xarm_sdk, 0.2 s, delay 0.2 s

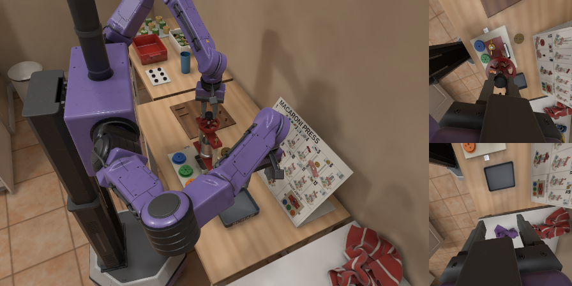R 439 -300 1108, -1 0 -100, 98 21 -1, 70. L 374 15 1087, -1 0 -100, 94 -34 -1, 27. Base. Camera 159 -769 1825, 20 64 -74, 97 -24 5
right.set_servo_cartesian([439.2, -300.3, 1107.9, -179.7, -0.2, 101.9])
right.set_gripper_position(631)
left.set_servo_cartesian([374.0, 14.8, 1087.0, -179.7, 0.3, 70.4])
left.set_gripper_position(248)
base.move(0.0, 0.0, 0.0)

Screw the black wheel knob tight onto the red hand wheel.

right.set_servo_cartesian([439.1, -300.3, 1107.7, -179.7, -0.2, 101.9])
left.set_servo_cartesian([374.1, 14.3, 1077.5, -179.7, 0.3, 70.4])
left.set_gripper_position(160)
base.move(0.1, 0.0, 0.0)
